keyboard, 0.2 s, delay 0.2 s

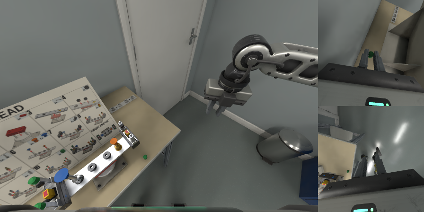R 201 308 243, 0 100 0, 96 0 -26, 24. L -634 309 204, 40 72 56, 81 0 -58, 16. Base. Head 0 49. Camera 1360, 0 75 66, 100 0 0

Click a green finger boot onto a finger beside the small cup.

L> d14 r39 s11 q2 x16
